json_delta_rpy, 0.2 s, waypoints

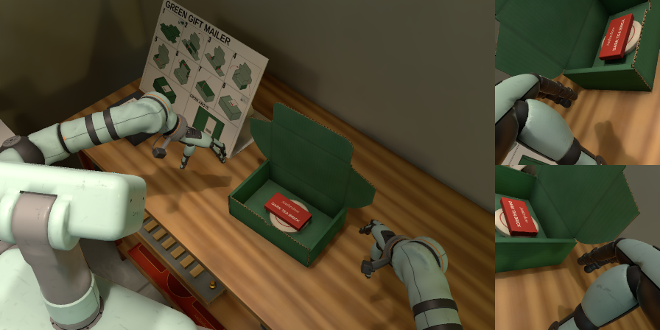R 475 -325 936, 0 25 -97, 93 37 9, 81, tips 13 -11 103, 18 89 104, 3 90 105. L 555 111 941, -1 0 -100, -61 80 0, 81, tips 13 10 103, 18 -89 104, 4 -90 106. Base. Camera -122 -329 1865, 59 28 -76, 41 -91 -1

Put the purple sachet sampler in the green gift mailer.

{"right": {"position": {"x": -23.3, "y": -60.0, "z": -0.4}, "rotation": {"roll": -2.6, "pitch": -1.4, "yaw": 10.5}, "thumb": {"thumb_x": -0.3, "thumb_y": -0.2, "thumb_z": -0.4}, "index": {"index_x": 0.0, "index_y": 0.1, "index_z": 0.2}, "middle": {"middle_x": 0.0, "middle_y": 0.3, "middle_z": -0.1}}, "left": {"position": {"x": -0.3, "y": -0.1, "z": -0.2}, "thumb": {"thumb_x": 0.7, "thumb_y": -0.3, "thumb_z": -0.5}, "middle": {"middle_x": 0.0, "middle_y": 0.0, "middle_z": 0.1}}, "base": {"forward": 0.2, "left": 0.0, "turn_left": 0.0}}
